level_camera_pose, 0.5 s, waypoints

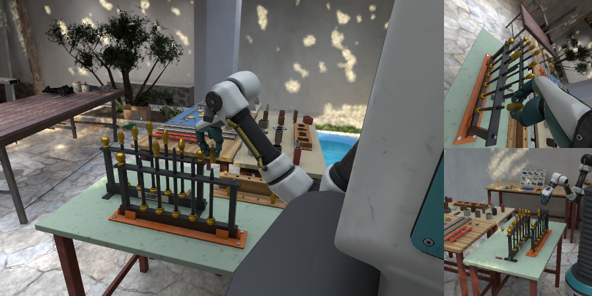R -19 288 679, 13 98 16, -80 1 60, 15, tips 15 30 124, 24 57 125, 5 63 125, -10 43 56, -22 42 51. Base. Camera 585, 1 38 93, 100 -4 0
R495572420513598516420501560015t500500500i500500500m500500500r500500500l500500500 B500500500

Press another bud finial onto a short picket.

R495573420512598516420500560000t503520493i497490496m500489495
